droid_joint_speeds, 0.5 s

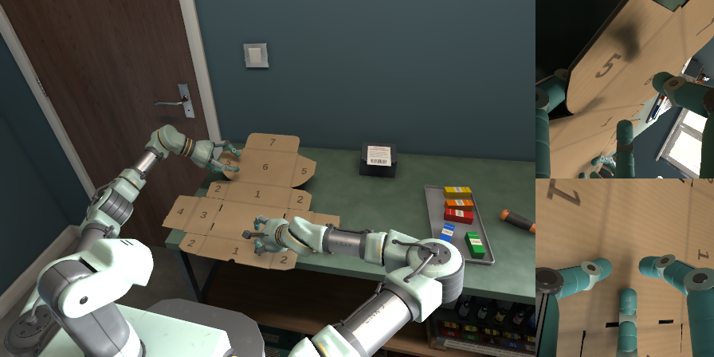R joints 101 45 -105 126 -137 43 -82, 509 -44 845, 48 62 -62, 88 -28 40, 29, tips 0 -22 146, 21 12 147, -16 13 145. L joints 86 23 -60 41 -95 82 -36, 742 125 915, 35 -75 -57, 78 -11 62, 59, tips 0 37 147, 34 -19 147, -31 -18 147. Torso joints 175. Base. Camera -129 -316 1580, 74 27 -61, 28 -96 -9

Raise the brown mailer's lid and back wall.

[0.00, 0.00, 0.00, 0.00, 0.00, 0.00, 0.00, 0.74, 0.000, -0.003, 0.001, 0.000, 0.000, 0.000, -0.012, -0.004, 0.004, 0.05, 0.09, 0.01, 0.07, 0.15, 0.31, -0.76, 0.80, 0.000, -0.027, -0.006, -0.033, 0.021, -0.011, 0.036, 0.020, -0.011, 0.000, 0.000, 0.000, 0.000]
